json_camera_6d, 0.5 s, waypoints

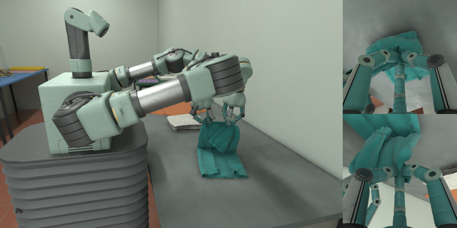R 156 32 896, 29 78 55, -50 -37 79, 3, tips 0 -11 143, 9 5 143, -8 4 143. L 258 38 899, -5 90 44, 100 3 4, 4, tips 0 11 144, 8 -5 142, -8 -5 143. Base. Camera 473, 2 -95 -32
{"right": {"position": [0.156, 0.032, 0.896], "rotation": [-0.817, 0.503, -0.282, -0.497, -0.367, 0.787], "gripper": 0.003, "thumb": [0.000, -0.011, 0.143], "index": [0.009, 0.005, 0.143], "middle": [-0.008, 0.004, 0.143]}, "left": {"position": [0.258, 0.038, 0.899], "rotation": [-0.021, -0.441, 0.897, 0.999, 0.034, 0.041], "gripper": 0.004, "thumb": [0.000, 0.011, 0.144], "index": [0.008, -0.005, 0.142], "middle": [-0.008, -0.005, 0.143]}, "base": [0.000, 0.000, 0.000]}

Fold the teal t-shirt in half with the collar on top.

{"right": {"position": [0.156, 0.035, 0.873], "rotation": [-0.810, 0.513, -0.285, -0.498, -0.343, 0.796], "gripper": 0.012, "thumb": [0.000, 0.006, 0.133], "index": [-0.015, -0.008, 0.125], "middle": [0.015, -0.009, 0.125]}, "left": {"position": [0.258, 0.051, 0.882], "rotation": [-0.021, -0.411, 0.911, 0.999, 0.033, 0.038], "gripper": 0.010, "thumb": [0.000, -0.008, 0.132], "index": [-0.013, 0.008, 0.126], "middle": [0.013, 0.008, 0.126]}, "base": [0.000, 0.000, 0.001]}
